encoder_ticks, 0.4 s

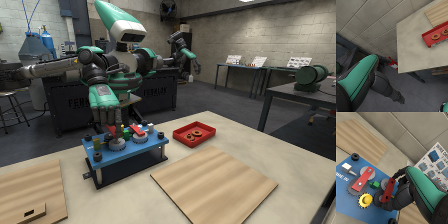R joints 119 99 -99 128 66 -78 51, 434 -409 144, 0 0 -100, 93 -37 0, 52, tips 15 1 125, 15 90 126, 7 45 63, -10 42 56, -22 42 51. L joints 92 78 -46 139 85 -97 57, 379 228 252, 1 0 -100, -100 0 -1, 96, tips 15 12 123, 21 -106 124, 4 -106 125, -13 -107 122, -28 -104 102. Torso joints 227. Base. Camera 822 -707 383, -49 79 -36, 84 54 3
3406,3175,919,3499,2797,1164,2632,52,15,1,125,15,90,126,7,45,63,-10,42,56,-22,42,51,3089,2931,1530,3627,3015,943,2701,96,15,12,123,21,-106,124,4,-106,125,-13,-107,122,-28,-104,102,227,0,0,2048

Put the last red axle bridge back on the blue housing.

3400,3177,915,3500,2788,1171,2639,37,16,17,126,16,73,126,7,44,63,-10,42,56,-22,42,50,3089,2931,1530,3628,3016,943,2701,96,15,12,123,21,-106,124,4,-106,125,-13,-107,122,-28,-104,102,227,0,0,2048
